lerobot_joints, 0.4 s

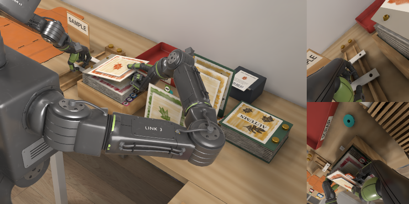R joints 73 52 -70 103 117 -63 131, 463 -64 929, -2 100 -6, 0 -6 -100, 2, tips 15 37 124, 24 53 126, 7 54 125, -10 40 59, -22 40 53. L joints 106 51 -123 118 49 -56 83, 491 207 796, 0 0 -100, -100 0 0, 9, tips 17 -30 107, 18 -62 109, 6 -45 63, -10 -43 56, -22 -41 51. Torso joints 299. Base. Camera -381 -715 1632, 66 43 -62, 59 -80 7
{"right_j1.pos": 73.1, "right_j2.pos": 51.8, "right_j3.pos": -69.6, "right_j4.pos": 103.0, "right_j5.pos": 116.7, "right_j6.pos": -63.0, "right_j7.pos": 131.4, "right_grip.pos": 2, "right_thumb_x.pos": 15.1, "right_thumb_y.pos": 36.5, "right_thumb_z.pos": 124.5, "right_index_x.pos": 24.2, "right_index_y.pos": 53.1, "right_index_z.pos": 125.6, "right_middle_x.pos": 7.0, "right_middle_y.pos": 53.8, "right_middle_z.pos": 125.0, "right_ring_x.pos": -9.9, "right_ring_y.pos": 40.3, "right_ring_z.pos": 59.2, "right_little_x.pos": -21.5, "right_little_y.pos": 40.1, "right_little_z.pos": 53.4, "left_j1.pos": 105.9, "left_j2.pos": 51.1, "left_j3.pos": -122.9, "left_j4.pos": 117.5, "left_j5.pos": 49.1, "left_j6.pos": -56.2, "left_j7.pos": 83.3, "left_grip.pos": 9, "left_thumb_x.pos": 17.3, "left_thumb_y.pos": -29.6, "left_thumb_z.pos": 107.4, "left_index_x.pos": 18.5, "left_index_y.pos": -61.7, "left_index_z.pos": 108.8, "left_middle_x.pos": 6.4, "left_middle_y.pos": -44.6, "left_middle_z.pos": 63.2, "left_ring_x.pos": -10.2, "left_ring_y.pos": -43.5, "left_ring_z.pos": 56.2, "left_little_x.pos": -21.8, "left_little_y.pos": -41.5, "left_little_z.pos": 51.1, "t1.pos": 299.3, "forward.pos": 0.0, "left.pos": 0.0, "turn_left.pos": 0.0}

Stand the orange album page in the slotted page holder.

{"right_j1.pos": 73.2, "right_j2.pos": 51.3, "right_j3.pos": -68.8, "right_j4.pos": 101.8, "right_j5.pos": 117.9, "right_j6.pos": -63.3, "right_j7.pos": 130.7, "right_grip.pos": 0, "right_thumb_x.pos": 17.1, "right_thumb_y.pos": 53.6, "right_thumb_z.pos": 118.5, "right_index_x.pos": 21.8, "right_index_y.pos": 45.8, "right_index_z.pos": 123.0, "right_middle_x.pos": 6.1, "right_middle_y.pos": 47.3, "right_middle_z.pos": 122.0, "right_ring_x.pos": -9.9, "right_ring_y.pos": 41.8, "right_ring_z.pos": 56.2, "right_little_x.pos": -21.7, "right_little_y.pos": 41.7, "right_little_z.pos": 50.6, "left_j1.pos": 105.9, "left_j2.pos": 51.1, "left_j3.pos": -122.9, "left_j4.pos": 117.5, "left_j5.pos": 49.1, "left_j6.pos": -56.2, "left_j7.pos": 83.3, "left_grip.pos": 0, "left_thumb_x.pos": 17.2, "left_thumb_y.pos": -35.6, "left_thumb_z.pos": 104.2, "left_index_x.pos": 19.7, "left_index_y.pos": -53.1, "left_index_z.pos": 104.5, "left_middle_x.pos": 6.4, "left_middle_y.pos": -44.6, "left_middle_z.pos": 63.2, "left_ring_x.pos": -10.3, "left_ring_y.pos": -43.7, "left_ring_z.pos": 56.1, "left_little_x.pos": -21.3, "left_little_y.pos": -41.5, "left_little_z.pos": 51.0, "t1.pos": 299.3, "forward.pos": 0.1, "left.pos": 0.0, "turn_left.pos": 0.0}
